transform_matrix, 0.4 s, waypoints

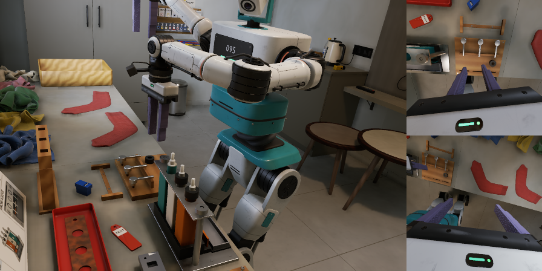R 330 -282 1194, 0 0 -100, 0 -100 0, 128. L 418 41 943, 1 0 -100, 8 -100 0, 44. Base. Camera 844 889 1362, -53 -75 -40, -84 53 10
right matrix: 1.000 -0.001 0.000 0.330 -0.001 -1.000 -0.002 -0.282 0.000 0.002 -1.000 1.194; gripper: 0.128
left matrix: 0.997 0.080 0.005 0.418 0.080 -0.997 0.000 0.041 0.005 0.001 -1.000 0.943; gripper: 0.044
base: 0.000 0.000 0.000

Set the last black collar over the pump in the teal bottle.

right matrix: 1.000 0.000 0.000 0.330 0.000 -1.000 0.000 -0.282 0.000 0.000 -1.000 1.194
left matrix: 0.993 -0.115 0.008 0.399 -0.115 -0.993 -0.008 -0.048 0.009 0.007 -1.000 0.843
